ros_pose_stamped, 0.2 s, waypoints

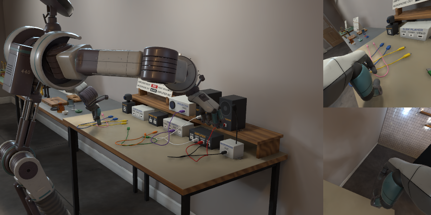R 578 -513 1037, 25 0 -97, -1 -100 0, 20, tips 24 30 133, 25 86 135, 9 54 93. L 501 418 829, 18 -8 -98, -37 -93 1, 9, tips 24 -37 133, 26 -79 135, 9 -54 92. Base. Camera -589 -1731 1571, 57 78 -26, 81 -59 0
right_pose: {position: {x: 0.5784, y: -0.5129, z: 1.0370}, orientation: {x: 0.992, y: -0.004, z: 0.128, w: 0.002}}
right_gripper: {position: 0.0202}
right_thumb: {thumb_x: 0.0240, thumb_y: 0.0298, thumb_z: 0.1334}
right_index: {index_x: 0.0253, index_y: 0.0865, index_z: 0.1353}
right_middle: {middle_x: 0.0088, middle_y: 0.0543, middle_z: 0.0926}
left_pose: {position: {x: 0.5008, y: 0.4185, z: 0.8288}, orientation: {x: 0.977, y: -0.188, z: 0.099, w: 0.022}}
left_gripper: {position: 0.0090}
left_thumb: {thumb_x: 0.0239, thumb_y: -0.0373, thumb_z: 0.1331}
left_index: {index_x: 0.0261, index_y: -0.0790, index_z: 0.1351}
left_middle: {middle_x: 0.0089, middle_y: -0.0544, middle_z: 0.0923}
base: {forward: 0.0000, left: 0.0000, turn_left: 0.000}

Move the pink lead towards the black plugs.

right_pose: {position: {x: 0.5788, y: -0.5131, z: 1.0367}, orientation: {x: 0.992, y: -0.004, z: 0.128, w: 0.001}}
right_gripper: {position: 0.0201}
right_thumb: {thumb_x: 0.0239, thumb_y: 0.0297, thumb_z: 0.1334}
right_index: {index_x: 0.0252, index_y: 0.0864, index_z: 0.1353}
right_middle: {middle_x: 0.0089, middle_y: 0.0542, middle_z: 0.0919}
left_pose: {position: {x: 0.5138, y: 0.4177, z: 0.8211}, orientation: {x: 0.977, y: -0.188, z: 0.098, w: 0.022}}
left_gripper: {position: 0.0093}
left_thumb: {thumb_x: 0.0240, thumb_y: -0.0366, thumb_z: 0.1330}
left_index: {index_x: 0.0262, index_y: -0.0795, index_z: 0.1353}
left_middle: {middle_x: 0.0089, middle_y: -0.0544, middle_z: 0.0925}
base: {forward: 0.0001, left: 0.0000, turn_left: 0.000}
